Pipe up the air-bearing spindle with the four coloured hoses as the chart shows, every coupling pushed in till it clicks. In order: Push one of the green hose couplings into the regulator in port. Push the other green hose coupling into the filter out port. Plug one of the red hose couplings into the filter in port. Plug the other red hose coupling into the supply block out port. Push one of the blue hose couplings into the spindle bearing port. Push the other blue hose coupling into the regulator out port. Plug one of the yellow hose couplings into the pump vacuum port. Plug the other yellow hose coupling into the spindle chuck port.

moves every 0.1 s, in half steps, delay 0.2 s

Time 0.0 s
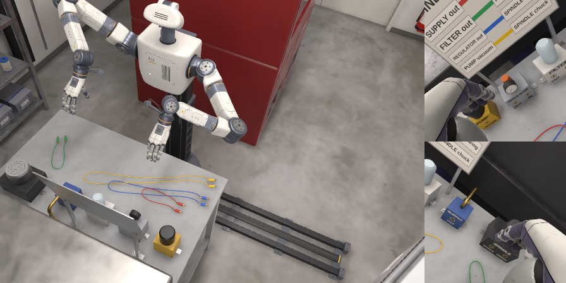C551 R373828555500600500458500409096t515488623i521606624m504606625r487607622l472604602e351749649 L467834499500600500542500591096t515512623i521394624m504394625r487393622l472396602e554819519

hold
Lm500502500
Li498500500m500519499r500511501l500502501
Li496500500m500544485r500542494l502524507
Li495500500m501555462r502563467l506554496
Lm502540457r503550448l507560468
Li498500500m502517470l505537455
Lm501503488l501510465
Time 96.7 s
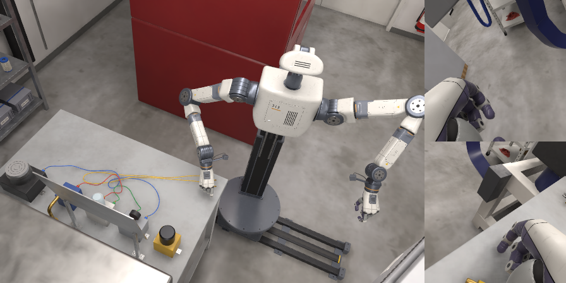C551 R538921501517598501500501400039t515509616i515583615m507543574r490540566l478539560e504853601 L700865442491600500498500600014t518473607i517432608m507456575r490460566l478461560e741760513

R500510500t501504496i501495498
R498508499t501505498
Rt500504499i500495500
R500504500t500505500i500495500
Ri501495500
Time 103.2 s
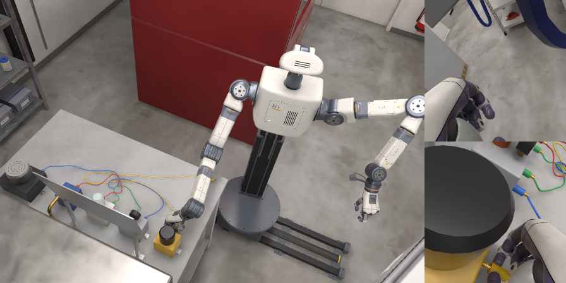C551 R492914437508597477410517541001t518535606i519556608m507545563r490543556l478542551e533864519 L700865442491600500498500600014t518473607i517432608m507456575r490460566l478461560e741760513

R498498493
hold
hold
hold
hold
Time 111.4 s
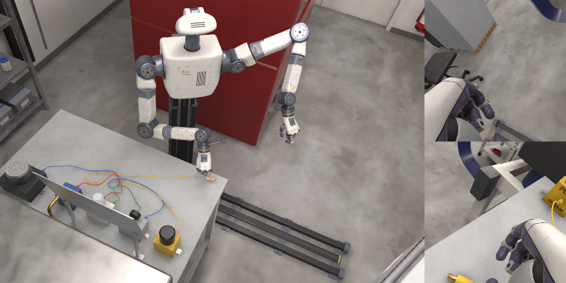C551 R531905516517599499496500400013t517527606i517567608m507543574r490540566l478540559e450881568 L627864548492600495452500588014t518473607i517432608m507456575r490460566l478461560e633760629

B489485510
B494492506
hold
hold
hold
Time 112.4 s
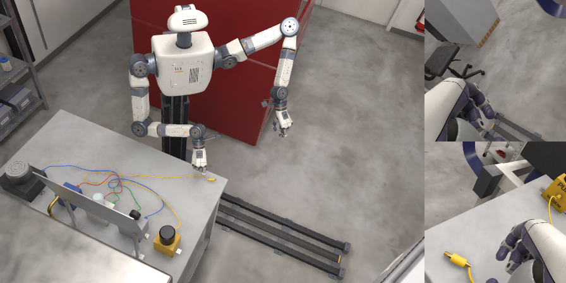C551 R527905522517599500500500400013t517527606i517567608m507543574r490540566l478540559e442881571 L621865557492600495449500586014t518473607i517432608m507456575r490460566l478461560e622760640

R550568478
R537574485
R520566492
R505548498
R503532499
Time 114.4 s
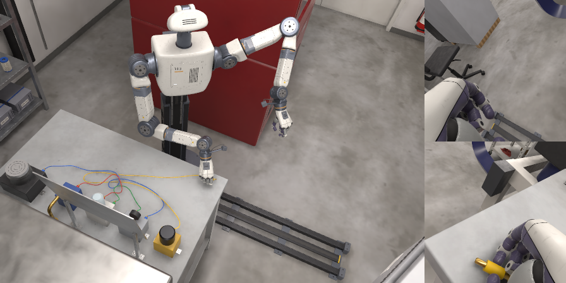C551 R537924517518598500501500400003t517533607i518559608m507543574r490540566l478540559e450880571 L621865557492600495449500586014t518473607i517432608m507456575r490460566l478461560e621760640

Rt503523485i505478483m500500497l501500497
Rt503524485i505477483m500500497r500500497
Rm500500497r500500497l500500498
Ri505476482m500500497l500500498
Rt503523484m500500497r500500497l500501498
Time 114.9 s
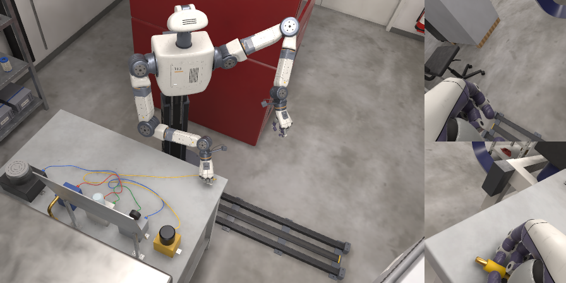C551 R537924517518598500501500400000t518536605i519557607m507543570r490540562l479540556e450880571 L621865557492600495449500586014t518473607i517432608m507456575r490460566l478461560e621760640

R498496499e496498492
R489484496m500500497r500501497l500501498
R473468493
R439452487500504500500
R409442483502508501500m500501498r500501499l500501498
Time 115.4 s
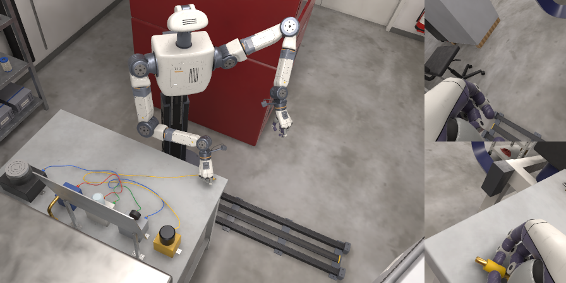C551 R536922517518598500501500400000t518536605i519557608m507543565r490540558l478541553e449880570 L621865557492600495449500586014t518473607i517432608m507456575r490460566l478461560e621760640

R383440476503516499500e416500498
R375444475503522499500e415498502
R371450476503526499500m500501499r500501499e415496506
R372454478503528497500e421494512
R369456481503532497500e422492517
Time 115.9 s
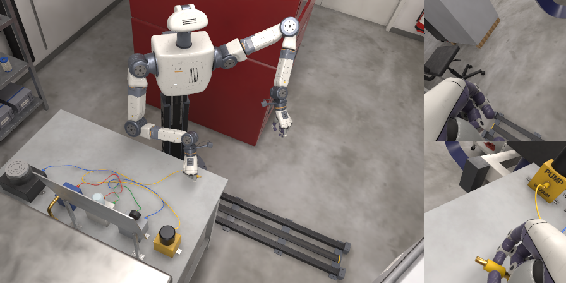C551 R513909512519598499490501401000t518536605i519557608m507544563r490542557l478542551e434880570 L621865557492600495449500586014t518473607i517432608m507456575r490460566l478461560e621760640

R368460483501532496500
R366462484501534498500
R365468486503536497500
R364470488503538497500e431482527
R365472491501538496500e431480528
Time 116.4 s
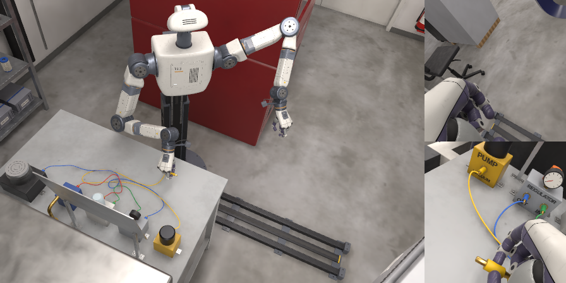C551 R482899507521598495465503407000t518536605i519557608m507545562r490542556l478542550e415878574 L621865557492600495449500586014t518473607i517432608m507456575r490460566l478461560e621760640

R364474494501538498500e433478534
R365478499501540496500e439478540
R365482503501540496500e442474545
R365484505501540496500e445474548
R363488509499540496500e452474553
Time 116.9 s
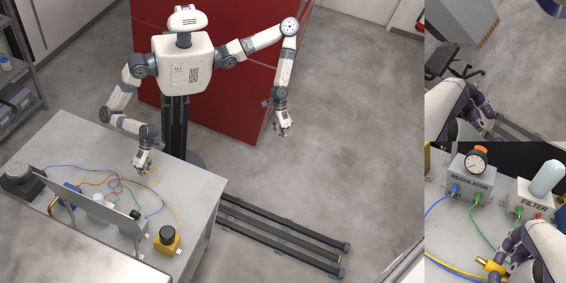C551 R450893505523597490437507422000t518536605i519557608m507545562r490542556l478542550e399874582 L621865557492600495449500586014t518473607i517432608m507456575r490460566l478461560e621760640

R364490511499542496500e459476556
R365494516499542497500e467478558
R362496517499542497500e474480556
R365500522499542497500e481484559
R368502525499542496500e489488555
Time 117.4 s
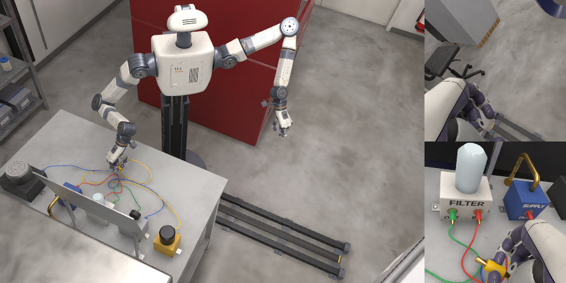C551 R417890507522596482415509448000t518536605i519557608m507545562r490542556l478542550e387868595 L621865557492600495449500586014t518473607i517432608m507456575r490460566l478461560e621760640

R367506529499542496500e496490554
R368508532499540497500t503523485i506476480r499501500e500492549
R368512536497540497500e503494546
R370514539496542499500e505496540
R371518541496542499500e508498532
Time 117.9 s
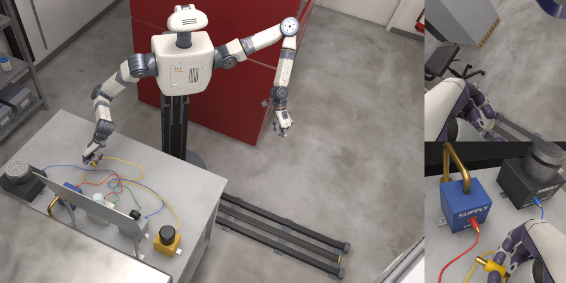C551 R385891512518595475403513478000t518536605i518557608m507545562r490543556l478542550e385865608 L621865557492600495449500586014t518473607i517432608m507456575r490460566l478461560e622760640

R370520543496540499500e508498526
R373524546497538497500e505500521
R375526549496538499500e504498514
R376528550498536499500e501498509
R376530550498534499500e499496504
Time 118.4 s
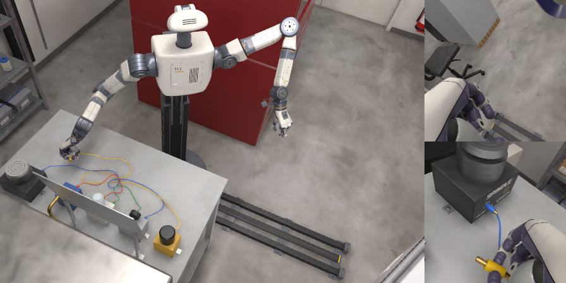C551 R354896522511594467402516510000t518536605i518557608m507545562r489543556l478542550e386864616 L621865557492600495449500586014t518473607i517432608m507456575r490460566l478461560e621760640

R378534550496532499500e494496498
R376536550496530499500e490494492
R382538545497524501500e485492488
R389536537499516502500e479488482
R416530521499508502500
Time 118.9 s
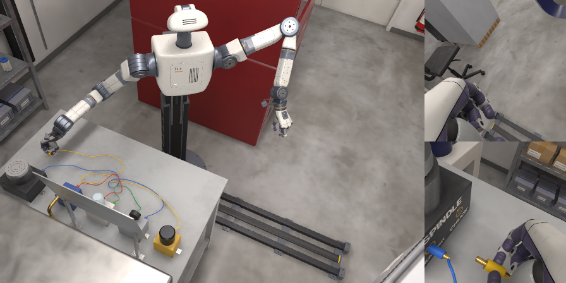C551 R324903533504593463408518535000t518536605i518557608m507545562r489543556l478542550e385863617 L621865557492600495449500586014t518473607i517432608m507456575r490460566l478461560e622760640

R443522505
R473512497
hold
hold
hold
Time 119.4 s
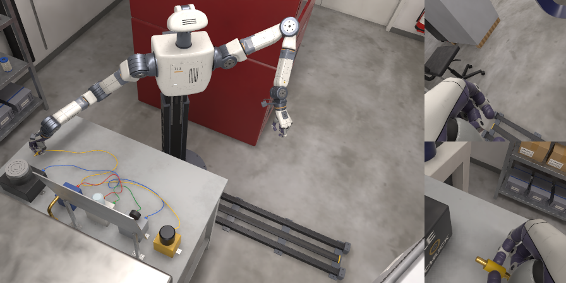C551 R309909537502592462410518540000t518536605i518557608m507545562r489543556l478542550e381861612 L621865557492600495449500586014t518473607i517432608m507456575r490460566l478461560e621760640

hold
R498504493505500498500
R495508485512498496500
R488514468520496492500
R481520457523496489500
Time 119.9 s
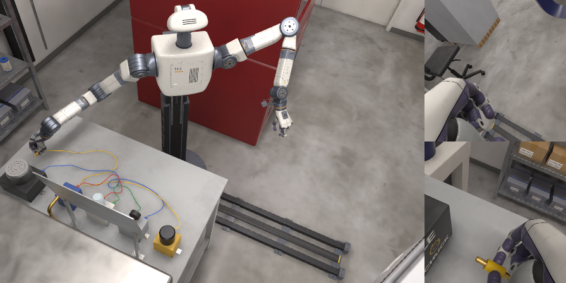C551 R309910536502593464410518540000t518536605i518557608m507545562r489543556l478542550e381861612 L621865557492600495449500586014t518473607i517432608m507456575r490460566l478461560e621760640

R478520450520496490500
R477518452515498495500
R482510460
R487502472
R491500484
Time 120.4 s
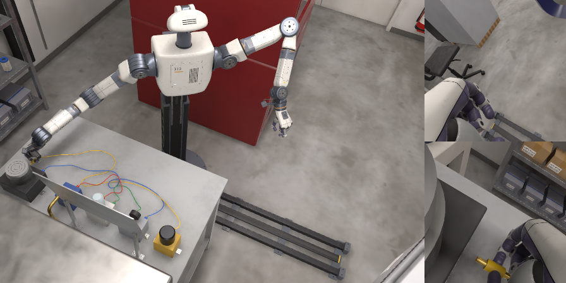C551 R305914527509597478410517540000t518536605i518557608m507545562r489543556l478542550e374856595 L621865557492600495449500586014t518473607i517432608m507456575r490460566l478461560e621760640

R495500490
R497500490
R498500489
R497500484
R497498480t503522486i506475479
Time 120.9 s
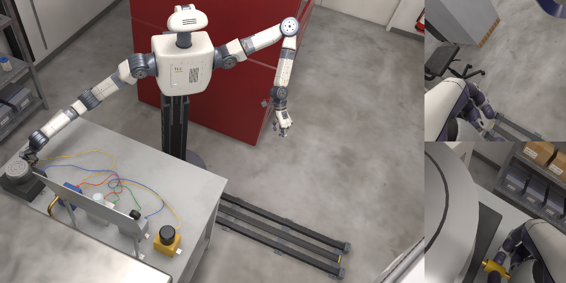C551 R303914523509597478410517540000t518536605i518557608m507545562r489543556l478542550e373854589 L621865557492600495449500586014t518473607i517432608m507456575r490460566l478461560e621760640

R495498473
R495498466
R495498466
R495494466t504523484i506476481
R494496468
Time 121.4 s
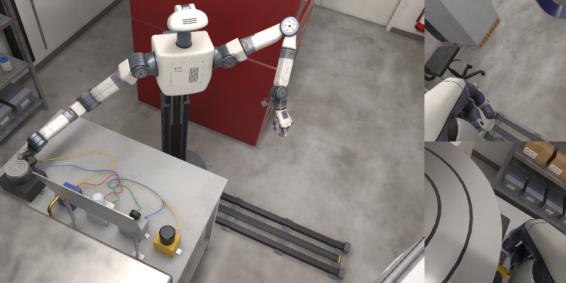C551 R302915521509597479410517541000t516536605i518558608m507545562r489543556l478542550e373853585 L621865558492600495449500586014t518473607i517432608m507456575r490460566l478461560e621760640

hold
R500496477
hold
hold
R500498487
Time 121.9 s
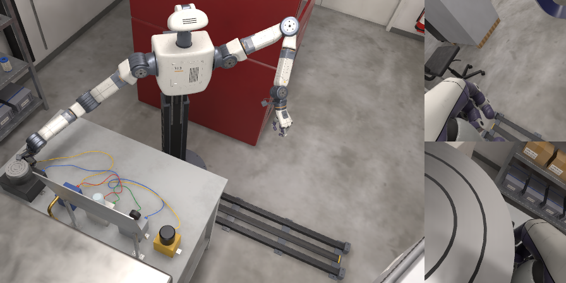C551 R302914519509597479411517541000t515537605i518558608m507545562r489543556l478542550e373852582 L621865558492600495449500586014t518473607i517432608m507456575r490460566l478461560e621760640

R501500498
R501500503
R502500505
hold
hold
hold
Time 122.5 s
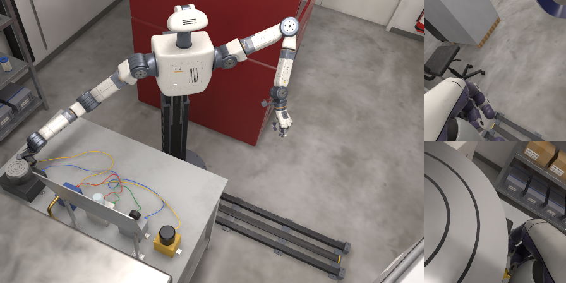C551 R302914520508597478410517540000t516537605i518558608m507545562r489543556l478542550e373853585 L621865557492600495449500586014t518473607i517432608m507456575r490460566l478461560e621760640

Rt502512493i503486492
R502500501t499500500i500499500
Rt500498500i500502500
R502500501t500496500i500504500
R502498501t500490500i499510499m500499503r500499502l500499501
R501494503t499478504i497523501m500499506r500500504l501498505
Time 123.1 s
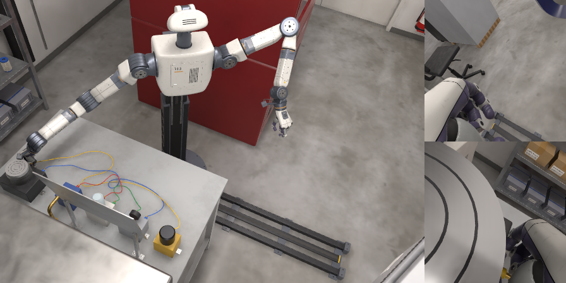C551 R302914520509597478410517540003t517534605i518560609m507545562r489543556l478542550e373853585 L621865557492600495449500586014t518473607i517432608m507456575r490460566l478461560e621760640

R506484513t497480508i497521506m500500507r500499504l500499504
R518472528500496500500i498512505m499500506r501497504l500500504e497502552
R541450551501488503500m499500505r501498504l501499504
R562432571504476508500m500499504r500499505
R577422582504466512500i500500501l501499503
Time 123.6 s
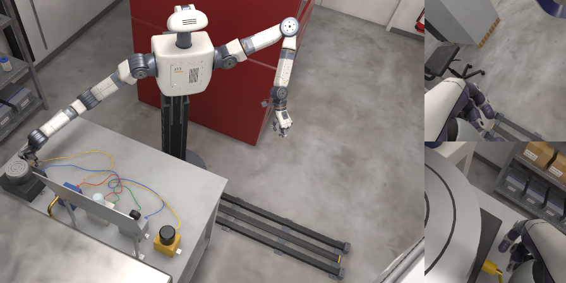C551 R304910523509597478409517539038t514511613i515583614m506544571r490540562l478540556e373853589 L621865557492600495449500586014t518473607i517432608m507456575r490460566l478461560e621760640

R583420584504456514500t501500500
R577422582504450514500m500500501
R562420577503450516500t501500500e530468631
R520414564502458513500
R478414545499472508500e501468551
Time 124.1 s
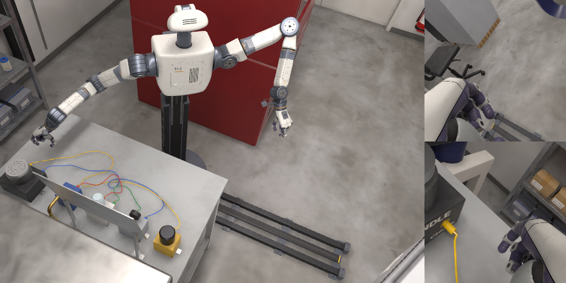C551 R321892542504598483401505509038t514511613i515583615m506543574r490540566l479539559e378854621 L621865557492600495449500586014t518473607i517432608m507456575r490460566l478461560e621760640

R454434522499486502500e495494502
R456462506500494500500e491502484
R472484496e493502485
hold
hold
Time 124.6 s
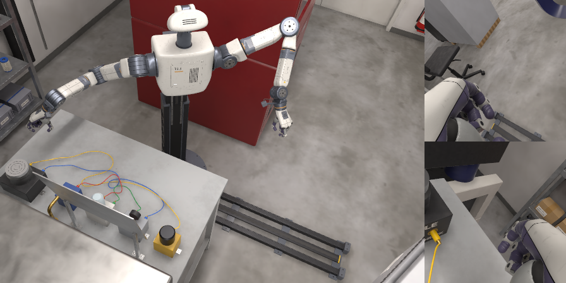C551 R316877550502599484400500492038t515511613i515583615m506543574r490540566l479539559e379849632 L621865557492600495449500586014t518473607i517432608m507456575r490460566l478461560e621760640

hold
hold
hold
hold
hold
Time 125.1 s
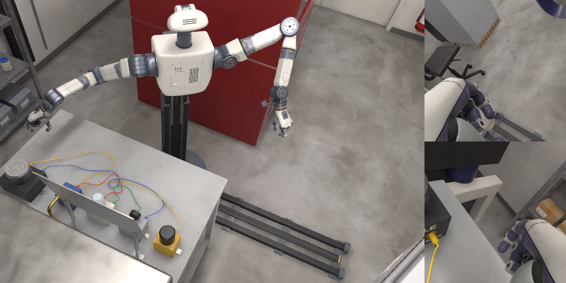C551 R315877550501599484400500492038t515511613i515583615m506543574r490540566l479539559e378849632 L621865557492600495449500586014t518473607i517432608m507456575r490460566l478461560e621760640

hold
hold
hold
hold
hold
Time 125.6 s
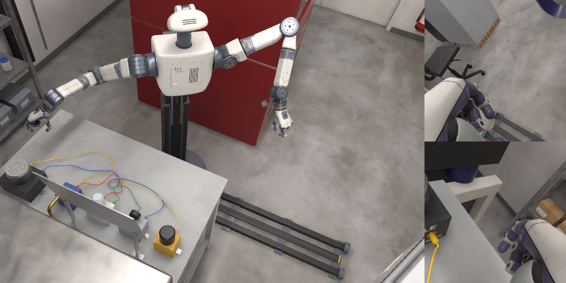C551 R315877550501599484400500492038t515511613i515583615m506543574r490540566l479539559e378849632 L621865557492600495449500586014t518473607i517432608m507456575r490460566l478461560e621760640

hold
hold
hold
hold
hold
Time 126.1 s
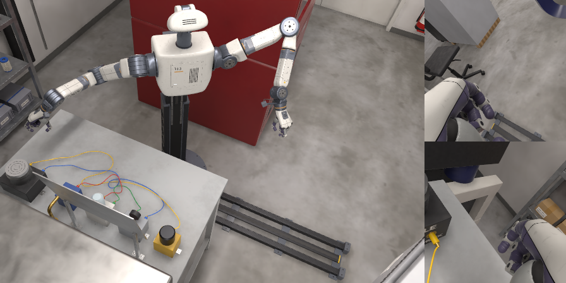C551 R315877550501599484400500492038t515511613i515583615m506543574r490540566l479539559e378849632 L621865557492600495449500586014t518473607i517432608m507456575r490460566l478461560e621760640

done
